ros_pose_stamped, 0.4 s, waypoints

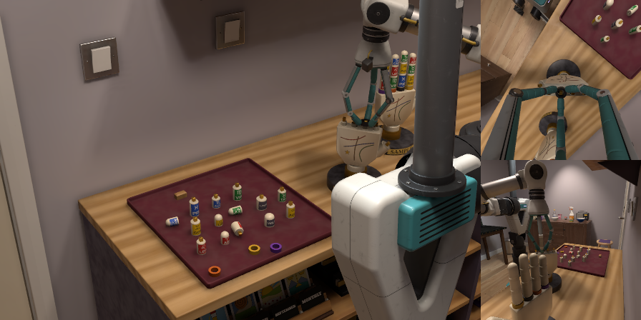R 511 -413 183, 1 1 -100, 100 7 1, 19, tips 0 -15 199, 14 8 199, -15 8 199. Base. Camera -454 647 873, 71 -51 -49, -59 -81 -1
pose: {position: {x: 0.5112, y: -0.4128, z: 0.1825}, orientation: {x: 0.680, y: 0.733, z: 0.007, w: 0.001}}
gripper: {position: 0.0192}
thumb: {thumb_x: 0.0000, thumb_y: -0.0153, thumb_z: 0.1991}
index: {index_x: 0.0136, index_y: 0.0085, index_z: 0.1988}
middle: {middle_x: -0.0146, middle_y: 0.0082, middle_z: 0.1992}
base: {forward: 0.0000, left: 0.0000, turn_left: 0.000}

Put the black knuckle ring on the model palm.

pose: {position: {x: 0.5111, y: -0.4130, z: 0.1738}, orientation: {x: 0.680, y: 0.733, z: 0.007, w: 0.001}}
gripper: {position: 0.0047}
thumb: {thumb_x: 0.0000, thumb_y: -0.0066, thumb_z: 0.1958}
index: {index_x: 0.0003, index_y: 0.0009, index_z: 0.1938}
middle: {middle_x: -0.0014, middle_y: 0.0007, middle_z: 0.1948}
base: {forward: 0.0000, left: -0.0001, turn_left: 0.000}
